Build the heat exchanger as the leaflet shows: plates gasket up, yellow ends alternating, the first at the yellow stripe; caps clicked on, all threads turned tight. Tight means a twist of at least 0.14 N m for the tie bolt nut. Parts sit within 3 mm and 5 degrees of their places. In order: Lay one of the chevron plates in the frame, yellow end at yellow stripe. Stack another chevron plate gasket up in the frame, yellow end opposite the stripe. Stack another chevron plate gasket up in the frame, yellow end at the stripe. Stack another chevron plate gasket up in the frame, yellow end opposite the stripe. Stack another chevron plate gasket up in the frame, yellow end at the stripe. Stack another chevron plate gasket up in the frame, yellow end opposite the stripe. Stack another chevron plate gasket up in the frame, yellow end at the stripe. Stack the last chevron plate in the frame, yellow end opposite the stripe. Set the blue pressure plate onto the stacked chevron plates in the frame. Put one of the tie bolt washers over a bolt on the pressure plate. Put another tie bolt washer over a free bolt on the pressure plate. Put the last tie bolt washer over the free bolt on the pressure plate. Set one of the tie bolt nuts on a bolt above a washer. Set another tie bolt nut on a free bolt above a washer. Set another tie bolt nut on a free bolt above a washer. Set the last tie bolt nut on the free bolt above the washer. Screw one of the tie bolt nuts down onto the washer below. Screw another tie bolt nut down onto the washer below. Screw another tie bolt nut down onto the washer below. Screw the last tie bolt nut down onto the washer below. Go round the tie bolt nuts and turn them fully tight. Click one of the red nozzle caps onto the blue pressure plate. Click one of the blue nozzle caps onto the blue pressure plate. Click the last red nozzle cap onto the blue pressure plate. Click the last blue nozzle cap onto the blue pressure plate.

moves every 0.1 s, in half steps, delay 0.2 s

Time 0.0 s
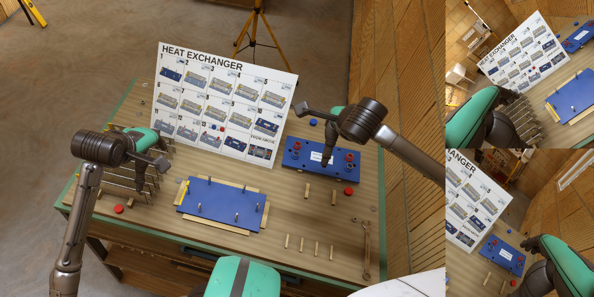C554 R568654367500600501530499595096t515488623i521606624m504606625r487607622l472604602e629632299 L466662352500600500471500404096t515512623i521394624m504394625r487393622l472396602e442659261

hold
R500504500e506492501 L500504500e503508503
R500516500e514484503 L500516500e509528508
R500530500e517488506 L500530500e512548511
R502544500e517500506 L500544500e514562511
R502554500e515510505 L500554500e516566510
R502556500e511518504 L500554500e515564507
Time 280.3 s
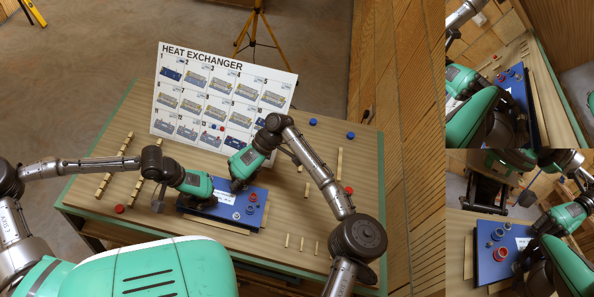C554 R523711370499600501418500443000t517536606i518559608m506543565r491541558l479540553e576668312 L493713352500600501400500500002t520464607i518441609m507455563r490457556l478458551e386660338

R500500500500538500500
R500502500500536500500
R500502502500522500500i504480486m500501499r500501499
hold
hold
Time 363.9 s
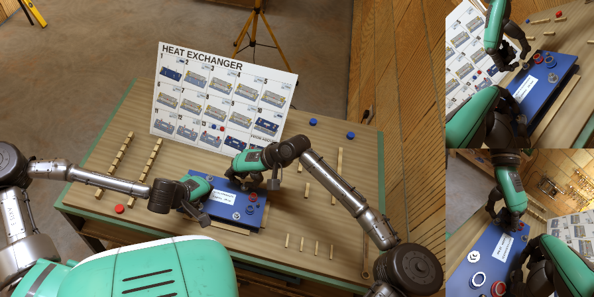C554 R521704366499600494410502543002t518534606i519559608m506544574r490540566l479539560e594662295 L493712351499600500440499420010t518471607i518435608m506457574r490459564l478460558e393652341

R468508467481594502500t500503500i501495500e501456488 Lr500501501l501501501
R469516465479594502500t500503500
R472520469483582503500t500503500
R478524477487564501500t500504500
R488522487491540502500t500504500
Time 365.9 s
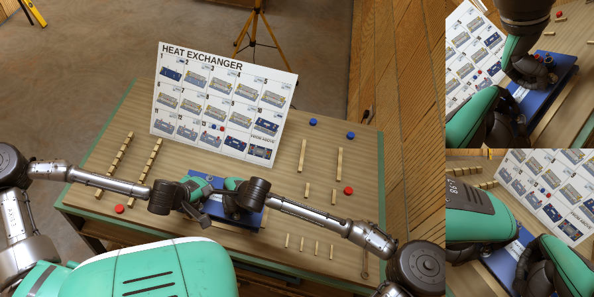C554 R510713354480597485495514599000t517538606i520549606m507544569r490541561l479540555e594652293 L493712350499600500440499420010t518471607i518435608m506457574r490460566l479461560e393652342

R501534496t503522488i503484489m500500497r500501497l500501498
Rm500500497
Rt503521487m500500497r500501497l500501498
Rl500501498
Rm500501498r499501498
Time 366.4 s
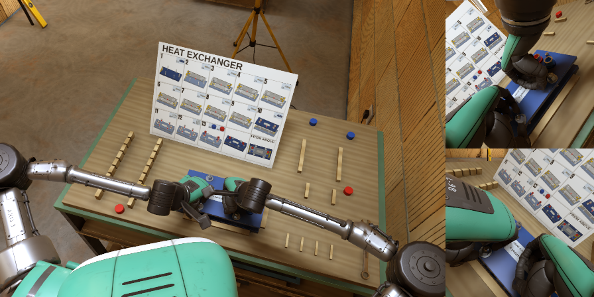C554 R510713355480597486495513599000t517539606i520548606m507544565r490542558l478541553e594653293 L493712350499600500440500420010t518471607i518435608m506457574r490460566l479461560e393652342

Lt500499500i500501500
R497536493m500501499 L499502506t499495500i500505500
L498502510500502500500
Lt500496500i501505500
L498502508500502500500i500505500
L499502504500502500500i500505500
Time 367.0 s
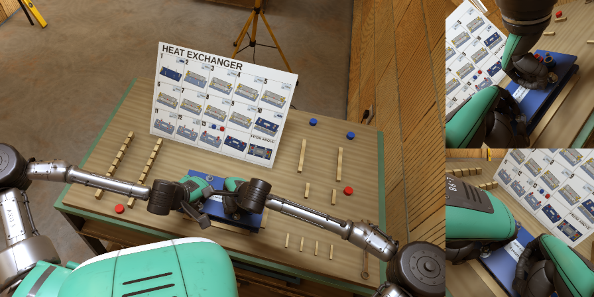C554 R510713355480597486495513599000t517539606i520548606m507545563r490543556l478542551e594653293 L493712351499600500440500420005t517467607i518438608m506457574r490460566l479461560e393652341

L499502504500504500500t501499498i501504498m500500499l500500499
L499502504500504500500t501490494i502511493m500500497r500500497l500500498
L499502504498506500500t502483490i504517488l501500497
L499502504498512500500t502483490i504518488m500500497r500500497
L501500504500522498500t502481489i505520487m500500497r500500497l501499497
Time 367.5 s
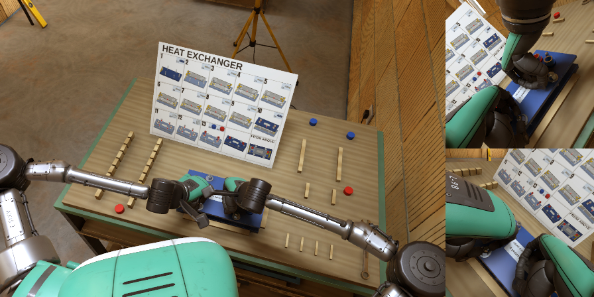C554 R510713355480597486495513599000t517539606i520548606m507545563r490543556l478542551e594653293 L493712351499600501438500422001t518466606i518442608m506457573r490460565l479461559e392653341

L501500504500528498500m500500497r500500497
L501502504500528500500m500500497r500500497l500500498e484502490
L501502504500526500500i505520486m500500497r500500497l500500498
L502502502500522500500
L502502502500520500500t499481488i505520485m500500497r500499497l500499498
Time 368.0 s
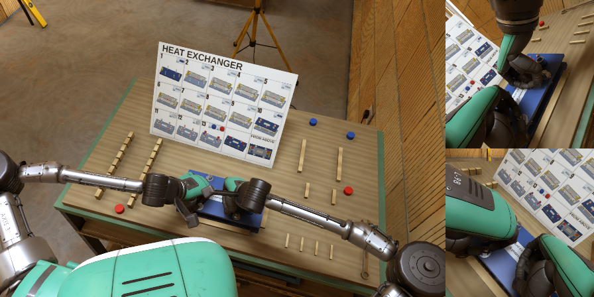C554 R510713355480597486495513599000t517539606i520548606m507545563r490543556l478542551e594653293 L493712352499600501423500436001t520465606i518442609m507457568r491460560l479461555e387654338

L502502502498516500500
L502502502498512500500
Lm500499498r499499499l500499499
hold
hold
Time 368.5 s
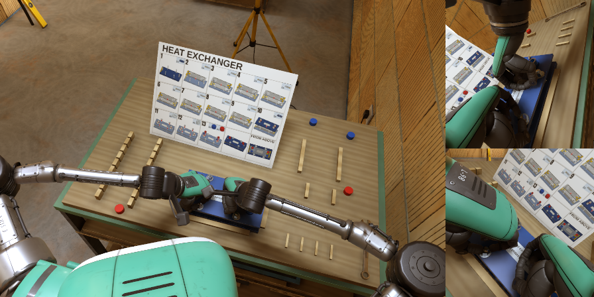C554 R510713355480597486495513599000t517539606i520548606m507545563r490543556l478542551e594653293 L493712352500600501415500447001t521465606i518442609m507457565r491459557l479460552e386655338

L501502504m500499499r500498499l500499499
hold
L501502504500500500500
hold
hold
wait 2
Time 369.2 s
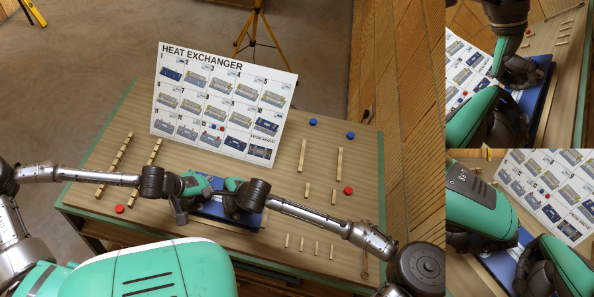C554 R510713355480597486495513599000t517539605i520548606m507545563r490543556l478542551e594653293 L493712352500600501415501447002t520465606i518442609m507455562r490457556l478458551e386655338

Rt503520487i503486488 Lt498481488i505521484
Lt499484491i504518487
L502502502498498500500t499493496i502508495
Rt503521487 L502504500498494502500t500501500i500499500
Ri503485488 L502504498500490502500
L502504500500484502500t500502500i499498500
R499530494 L500502502500464500500t501503501i500498500
R499520496 L497502503498444500500t500505501i499495500m500500501
R499504496 L499502504500454500500t499505501i500494499m500501505r500501502l500501501
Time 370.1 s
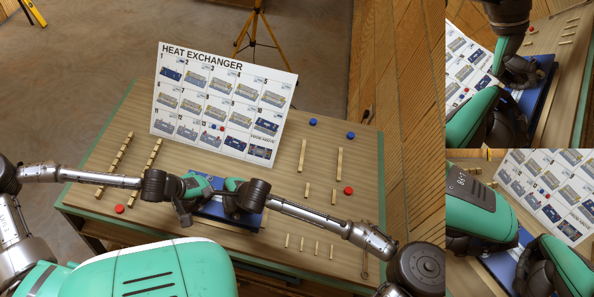C554 R510713355480597486495513599000t517539605i520548606m507545563r490543556l478542551e594653293 L493712351499600501419500441004t520467606i518440609m507455562r490457556l478458551e387655339

R499484496492496498500 L501500504500478500500t498502500i500496499m500501506r500502506l501502505
R502468502498484500500i504484487 Lt498500499i500499499m500500506r500502504l500502504
R506460509504466499500t503519488i503485488 Lt498499499m500500506r500503504l501502506
R515468517508440500500t503518488 Lm500500505r500501505
R522480523513418499500 L500502498m500501504l501500504
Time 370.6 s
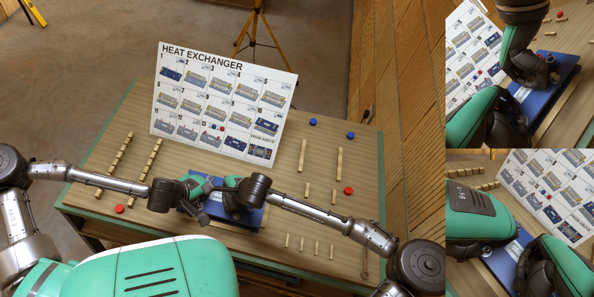C554 R510708355482597483487515598000t517540606i520549607m507545563r490543556l478542551e595652292 L493712352500600500440500420012t519472607i518434608m507456569r490459561l478460555e392654341

R527486528515406499500t503516489i503487489e506528499 Lr500499503l500500502
R526488530516400499500t502512492i502490492m500501498r500501498l500501498e497530512
R526488530518398500500t501508494i501494495m500501497e486530526 Lr500500501
R527490528518396500500t501504496i501497497r500501498e476530538
R527490526516402499500t500500499i500501500r500501499l500500499e468524542
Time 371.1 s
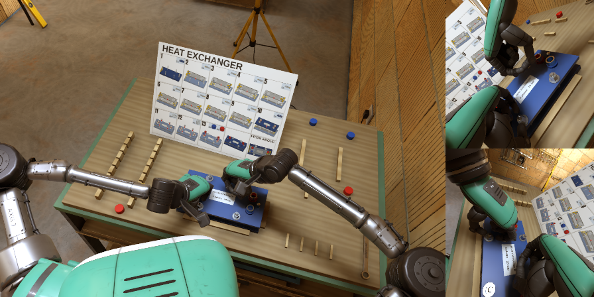C554 R517703361497599486422506562000t517540606i520550607m507546562r490543555l478543550e595659293 L493712352500600500440500420010t518471606i517434608m507457574r490460565l479461559e392654341

R524492523515410499500m500499503r500499502l501499502e462516545
R519492518512432501500m500499505r500499504l501498503
R510496510508456500500m500499505r500498504l501498504
R505500503504480499500m500499504r500499503
R502500500r500499502l501499502
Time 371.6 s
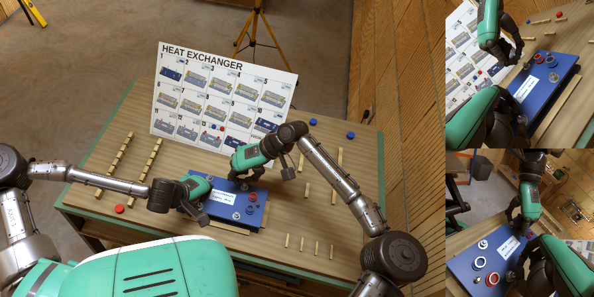C554 R523700368503600500400503492000t517539605i520551607m507545564r490543557l478541552e587663303 L493712352500600500440500420010t518471606i517434608m507457574r490460566l479461559e392653341

R502500500500500500500m500499502
Rr500500501
R500500500r500500501
Rt501499502i500502503
Rt501489512i497516514m500500502r500500501l500500501
Rt499470519i495537519m500500504r500500502
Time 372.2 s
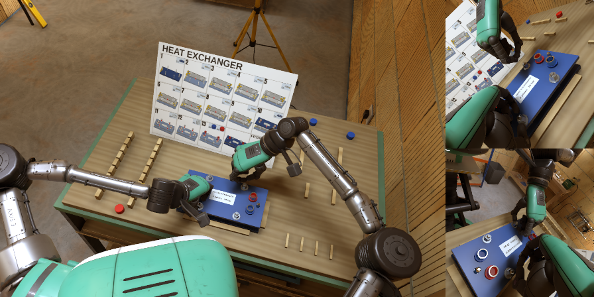C554 R524700368503600501401503487000t517539606i520552607m507543568r490541560l479540554e587663303 L493712352500600500440500420010t518471606i517434608m507457574r490460566l479461559e392653341

Rt498459516i496545513m500500505r500498503l500499502
Rt499460505i498537501m499500505r500498504l501498503
Rt499478499
Rt499489498i500508498r500500502l500500502
Rt498495499
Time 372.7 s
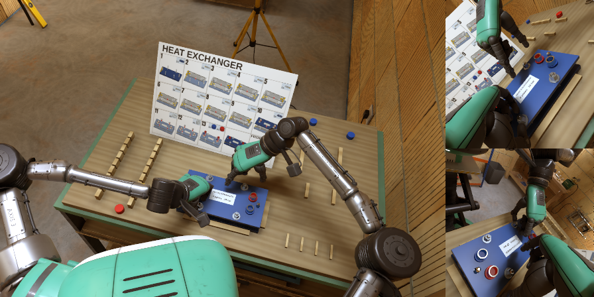C554 R524700368503600501401503487067t516492624i515604624m506543574r490539564l479538558e587663303 L493712352500600500440500420010t518471606i517434608m507457574r490460566l479461559e392653341

Rt499498499r500501501l500501501
R502498502500500502500t500510501i500494502l500500501 L500500498t500495500i501505500
R503494505499500504500t500513502i500489502 L499498496500500502500
R503492505499500506500t500516501i500488501 L499498496i501505500
R502496502t500513500i500491500 L500498498502502500500i500505500
Rt500511500 Li500505500
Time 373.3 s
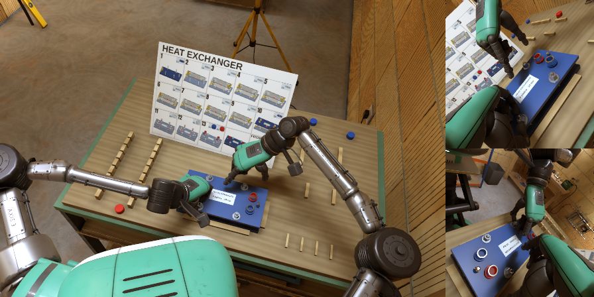C554 R524700369501600501401501487057t515498624i515596627m506543574r490540566l478539559e587663303 L493712351499600500440499420004t518467606i518439608m507457574r490460566l479461559e392653341

Rt500511500i500493499 L500500500500504500500t500503499i500501499
Rt500514500i500490500 Lt501495496i502507495m500500499r500500499l500500499
Ri500489500 L500500498500506500500t502487492i503513491m500500497r500500497l501500497
Rt500509500i500489500 L500500498500512500500t502482490i504518488
Rt500508500i500488500 L500500498500520500500t502483491m500500497r500500497l501499497
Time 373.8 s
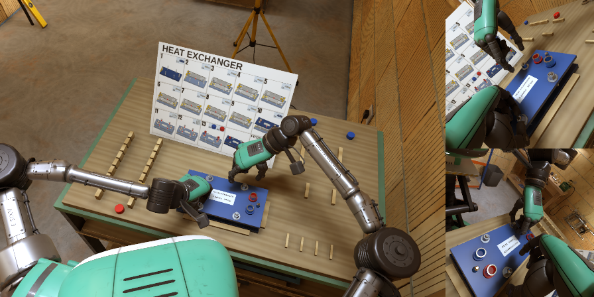C554 R524699369500600501401500487030t515518625i515583626m506543574r490540566l478539559e587663303 L493712351499600501438500422002t518466605i519442607m507457573r490460565l478461559e392653341

Rt500503500i500487500 L500500500500524500500t502482490i504520487m500500497r500500497l501499497e482500490
Rt500503500i500494500 L500500500500526500500m500500497r500500497
L500500498500522500500t501482490m500500497r500500497l500500498
R500498500t501510498i501491498m500500499r500500499l501501499 L500500498500516500500m500500497r500500497l500500498
Rt500502500i499497500m501500500r500500501l501500500 L500502498500510500500
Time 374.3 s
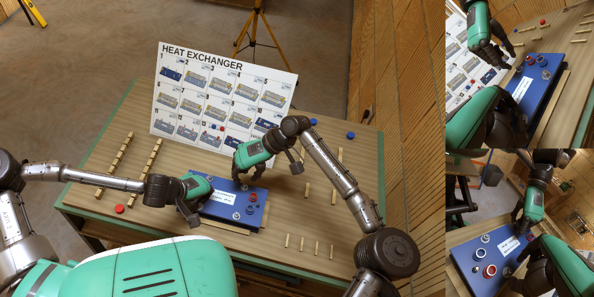C554 R524699369500600501401500487015t515526625i516568626m506543574r490540566l478539559e587664303 L493712352499600501424500435001t520466606i518442608m507457568r491460560l480460554e388654339

Rt500506498i500493498m500500499r500500499 L502502498500506500500m500500497r500499498l500499498
Rt499497501i499503501m500500501r500500501l500500501 L503502497500504500500
Ri500502500
Rt500496501 L501502496500504500500m500499498r499499499l500499499
hold
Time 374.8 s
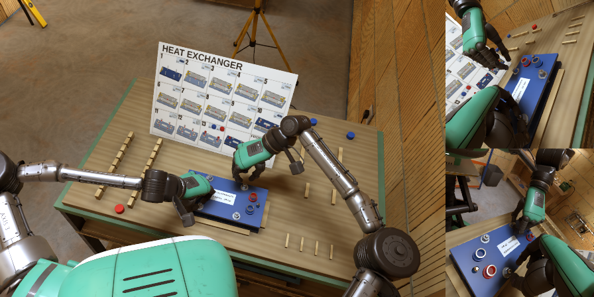C554 R524699369500600501401500487006t515532623i516562625m506543574r490540566l479539559e587664303 L493712352499600501420500440001t520466606i518442609m507456564r491459557l479459552e387654339

hold
L501502496500502500500t499482489m500499500r500498499
hold
L503502497500504500500
hold
hold
